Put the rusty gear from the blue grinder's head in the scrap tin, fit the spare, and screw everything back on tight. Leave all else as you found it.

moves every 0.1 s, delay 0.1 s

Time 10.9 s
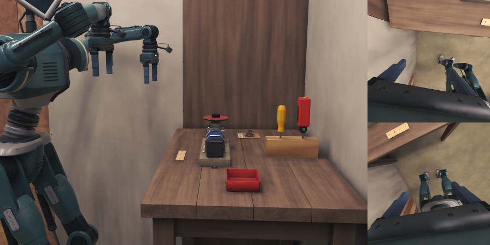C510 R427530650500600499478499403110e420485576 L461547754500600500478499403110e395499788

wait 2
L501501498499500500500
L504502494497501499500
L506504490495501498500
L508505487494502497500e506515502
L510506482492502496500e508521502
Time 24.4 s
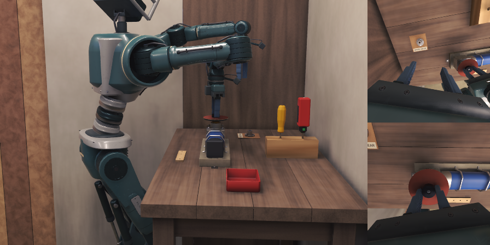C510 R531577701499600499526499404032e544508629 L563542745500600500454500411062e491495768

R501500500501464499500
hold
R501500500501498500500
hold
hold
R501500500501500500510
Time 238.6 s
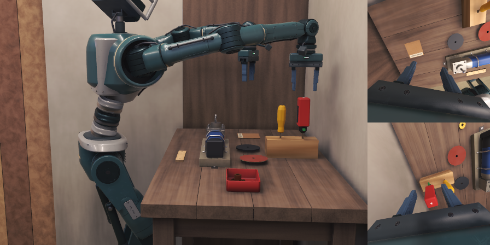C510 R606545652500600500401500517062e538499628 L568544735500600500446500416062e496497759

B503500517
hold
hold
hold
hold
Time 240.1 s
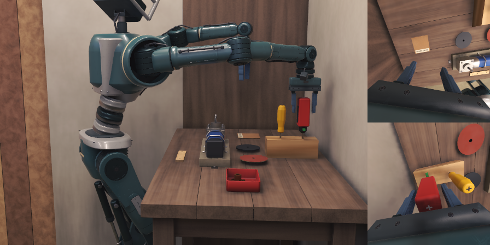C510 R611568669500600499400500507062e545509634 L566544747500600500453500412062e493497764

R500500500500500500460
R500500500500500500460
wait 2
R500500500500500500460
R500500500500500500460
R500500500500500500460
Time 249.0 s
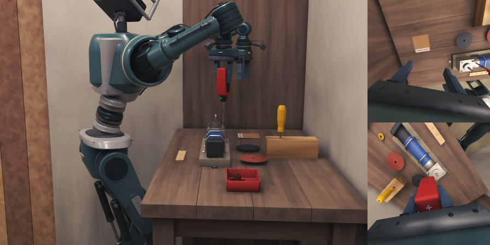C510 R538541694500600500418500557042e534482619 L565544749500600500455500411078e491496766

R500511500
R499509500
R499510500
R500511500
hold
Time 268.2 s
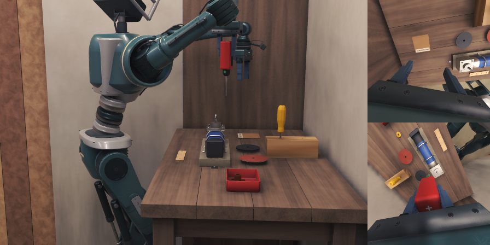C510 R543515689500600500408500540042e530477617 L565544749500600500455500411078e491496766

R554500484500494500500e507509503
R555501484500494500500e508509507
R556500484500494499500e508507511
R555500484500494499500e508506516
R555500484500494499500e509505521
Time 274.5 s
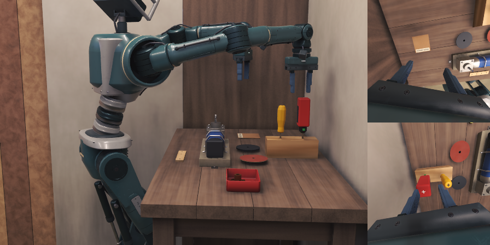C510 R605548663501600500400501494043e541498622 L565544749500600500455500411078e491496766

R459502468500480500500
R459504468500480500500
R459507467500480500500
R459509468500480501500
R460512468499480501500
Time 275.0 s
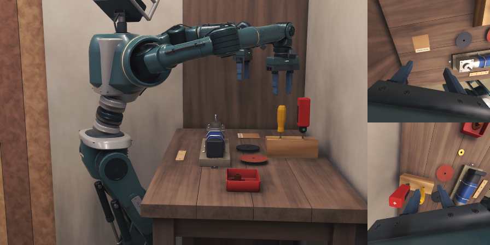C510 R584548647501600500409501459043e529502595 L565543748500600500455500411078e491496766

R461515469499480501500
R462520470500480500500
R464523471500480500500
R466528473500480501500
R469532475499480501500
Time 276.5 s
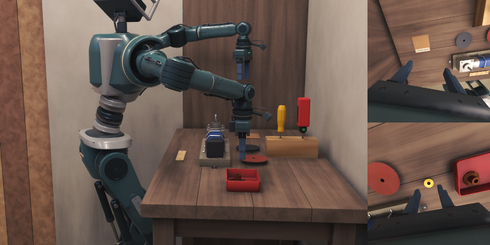C510 R547598617500600500490500401043e494523568 L565544749500600500455500411078e491496766

R500500500
hold
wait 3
R501500500
hold
hold
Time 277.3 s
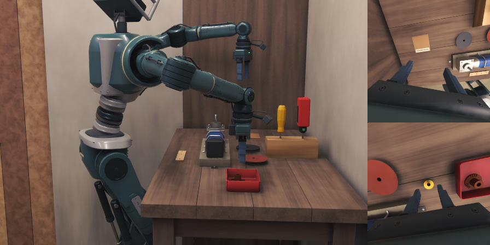C510 R547600617500600500492500400043e495523568 L565543748500600500455500411078e491496766

hold
R500512500
R500524501
R500525500
R500517500
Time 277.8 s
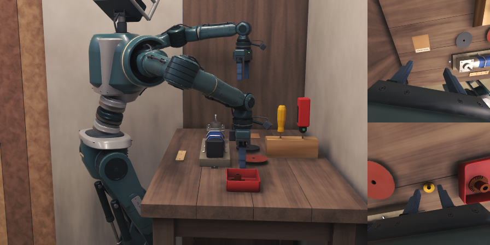C510 R547606618500600500492500400043e497522569 L565544748501600500455500411078e491496766

R500508500
hold
hold
R499500499500500500460
R499500500500500500460
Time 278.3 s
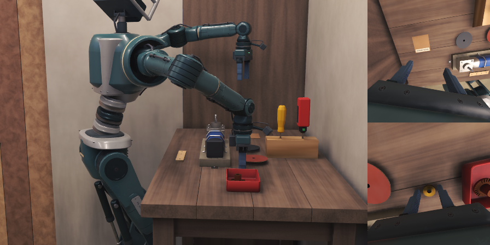C510 R547609617500600500492500400043e499521570 L565544748500600500455500411078e491496766

R500500500500500500460
hold
hold
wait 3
R500489500
R500476501
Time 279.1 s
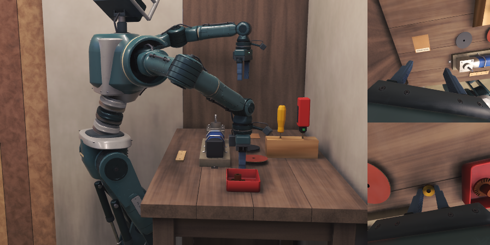C510 R547609617500600500492500400029e499521570 L565544748500600500455500411078e491496766

R499461504
R498453509
R497451516
R496453524
R494458532
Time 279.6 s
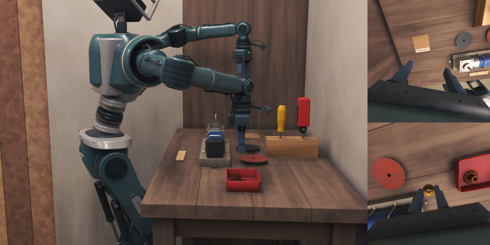C510 R546590621501600500492500400029e494522568 L565543748500600500455500411078e491496766

R493464538
R492471543
R491476548
R490481550
R490485550
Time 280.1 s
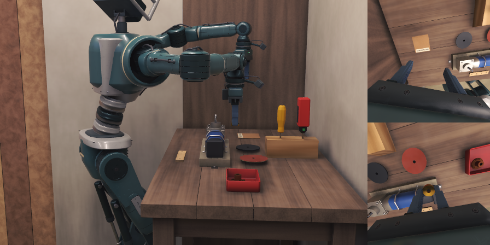C510 R543572641501600500492500400029e508516574 L565543748500600500455500411078e491496766

R490489552
R491492552
R491494552e536481544
R490495553e533482547
R490497553501500500500e529484551
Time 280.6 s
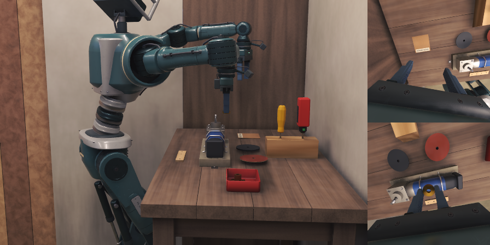C510 R537566668500600499492500400029e529507594 L565544748500600500455500411078e491496766

R490500553
R491503553
R491507550
R493512537
R496516522
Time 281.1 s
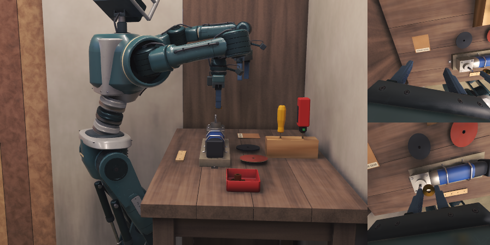C510 R532567696500600500492500400029e542502622 L565543748500600500455500411078e491496766

R499512509
hold
hold
hold
R499503499
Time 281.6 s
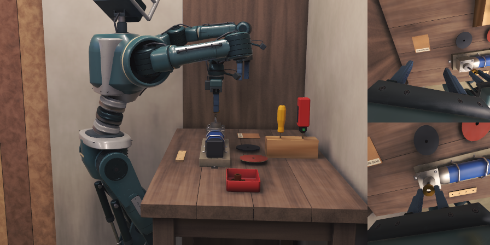C510 R531571701501600500492500400029e544504628 L565543748501600500455500411078e491496766

R499506499500500501500
R499507499
R500506500
R500505500
R500505500
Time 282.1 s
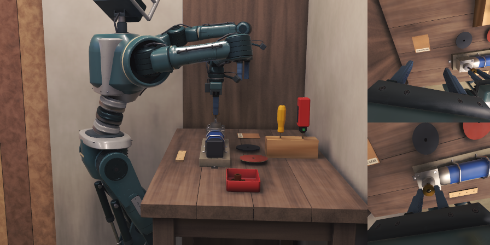C510 R531574701500600500492500400029e544506628 L565544748500600500455500411078e491496766

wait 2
R500500500
hold
R500501500
R500504500
R500507500
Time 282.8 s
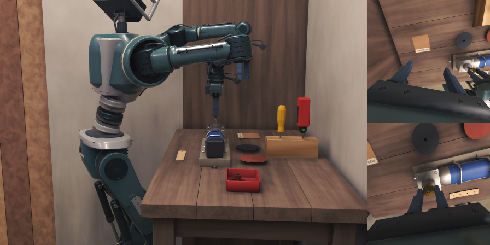C510 R531576701500600500492500400029e544506628 L565543749500600500455500411078e491496766

R500508500
R500508500e500499503
R500505500e500498502
hold
hold
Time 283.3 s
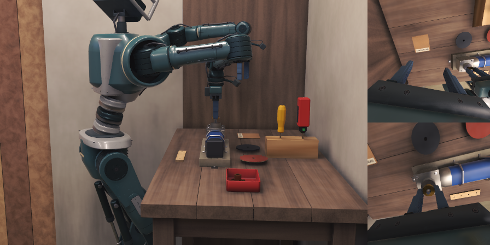C510 R531578701500600501492501400029e544507629 L564543748501600500455500411078e491496766

hold
R501503499
R501501498
R502501499
R503501500
R502501501
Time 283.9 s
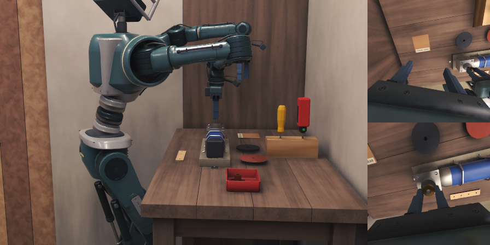C510 R531578701499600501492501400029e544507628 L564544749501600500455500411078e491496766

R501501502
R500501502
R499501501
R498501500
R497501499
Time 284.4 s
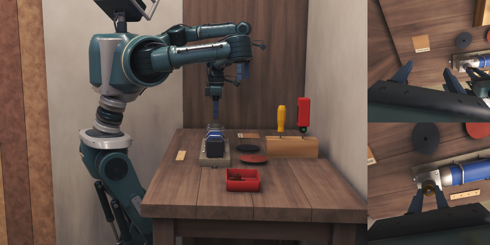C510 R531578701500600500492500400029e544507629 L565543748501600500455500411078e491496766

R499500498
R500499497
R500500498
R500500500
R500502500
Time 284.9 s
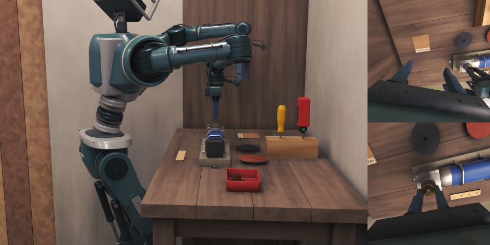C510 R531578701500600501492501400029e544507628 L565543749500600500455500411078e491496766

R500503500
hold
hold
hold
R500505500
R500510500
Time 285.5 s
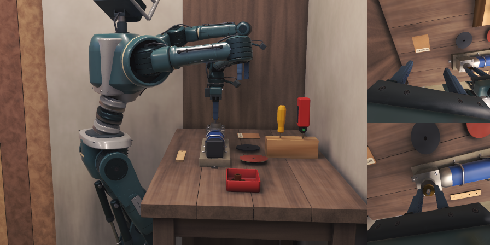C510 R531579701500600500492500400029e544507629 L565543748500600500455500411078e491496766

R500510500
R500506500
hold
hold
R500501500500500500514
hold
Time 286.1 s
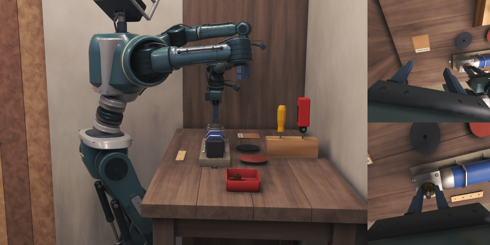C510 R531582701500600500492500400029e545509629 L565543748501600500455500411078e491496766

hold
hold
hold
hold
R500489500
R502477499
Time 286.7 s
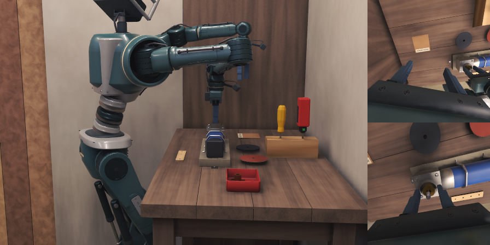C510 R531583701500600500492500400043e545509629 L565543748500600500455500411078e491496766

R509468498
R518466496500500500540
R532478492500500500540
R544493490500500500540
R548510489500500500540e499506492
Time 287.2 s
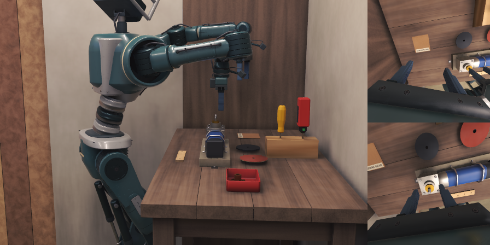C510 R538569699500600501492501400055e543504625 L564543749501600500455500411078e491496766

R546520489500500500540
R539531491500500499537
R531539493
R521546495
R513547497
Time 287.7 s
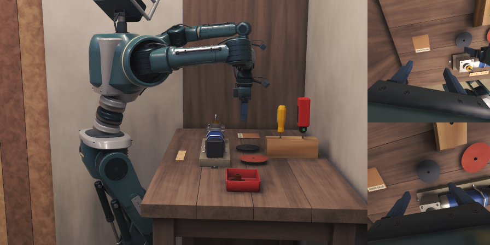C510 R560581694500600500492500400100e543510623 L565543748501600500455500411078e491496766

R506541499
R502530500
R500517500
hold
hold
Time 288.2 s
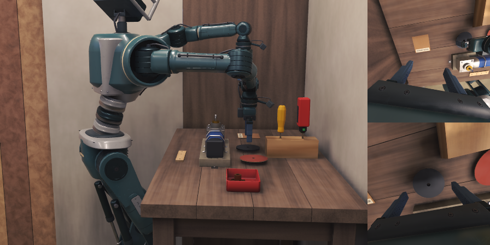C510 R563599693500600500492500400110e544519625 L565543749501600500455500411078e491496766

hold
R500508501
R500517501e501503505
R499522500e501507506
R500519500
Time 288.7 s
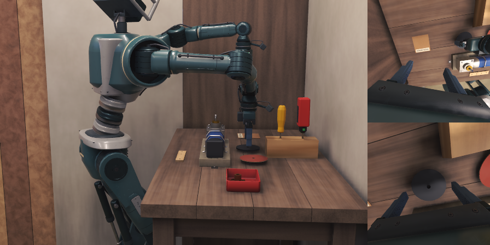C510 R563603694500600500492500400110e544520626 L565544748501600500455500411078e491496766

R500516500
R500511500
hold
hold
R500500500
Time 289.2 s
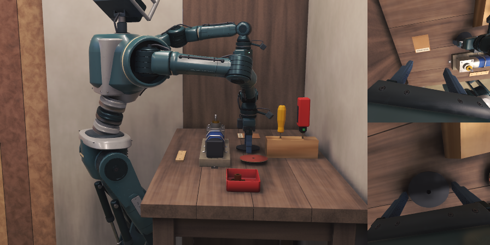C510 R563609694500600500492501400110e545524627 L565543748501600500455500411078e491496766

R500500500500501500472
hold
hold
hold
hold
hold
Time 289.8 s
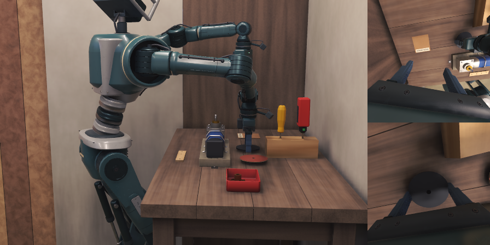C510 R563609694500600500491501400088e545524627 L565543748500600500455500411078e491496766

R500500500500500500492
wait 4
R500488500
R499475500
R499460501
R496452501
R492447502
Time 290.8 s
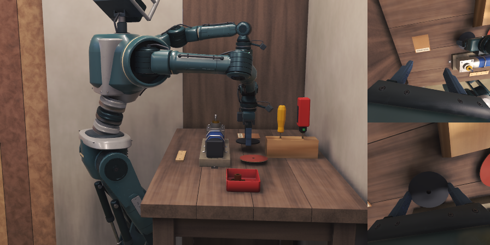C510 R563600694500600501491501400088e544519625 L565544748500600500455500411078e491496766

R488447502e497474493
R481450504e497474497
R474454506
R465463508499499501500
R458471510
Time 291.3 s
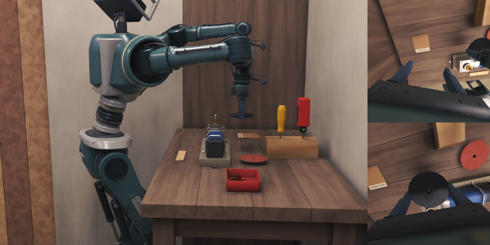C510 R555574696501600501491501400088e543507622 L565544748500600500455500411078e491496766

R452485512
R452497512
R464511508
R480518505
R493514502
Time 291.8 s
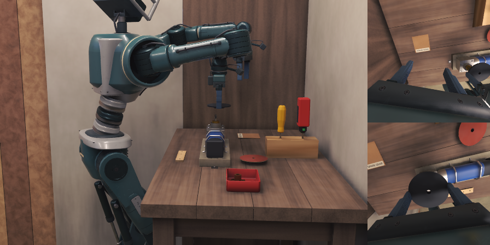C510 R533568701500600500492500400088e543503627 L564543749500600500455500411078e491496766

hold
R500501500
hold
hold
hold
R500502500
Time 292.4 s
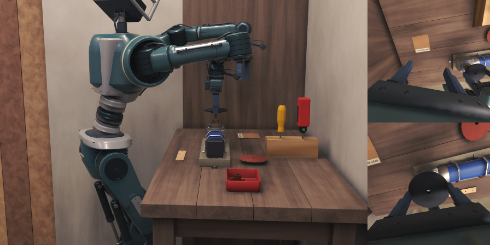C510 R531572701500600500492500400088e544504628 L565544748500600500455500411078e491496766

R500505500
R500507500
R500506500e500499501
R500505500
R500505500
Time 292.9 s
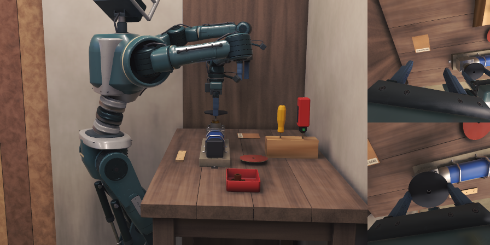C510 R531574701500600500492500400088e544505629 L565544748500600500455500411078e491496766

hold
hold
hold
R500507500
R500513500
R500513500
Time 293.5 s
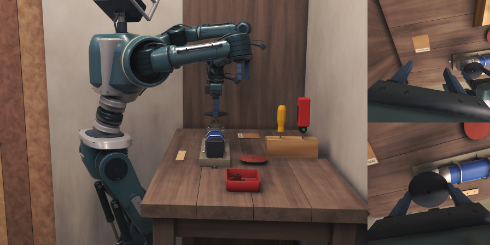C510 R531576701500600500492500400088e544506629 L565543749501600500455500411078e491496766

R500508500
hold
hold
hold
R500500500500501500522
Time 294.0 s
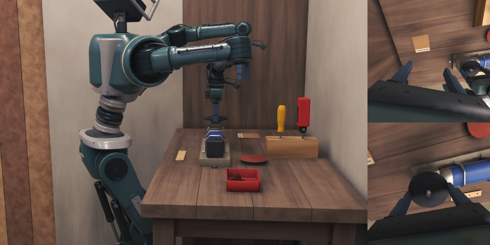C510 R531580701500600500492500400088e544508629 L565543748500600500455500411078e491496766

hold
hold
hold
hold
hold
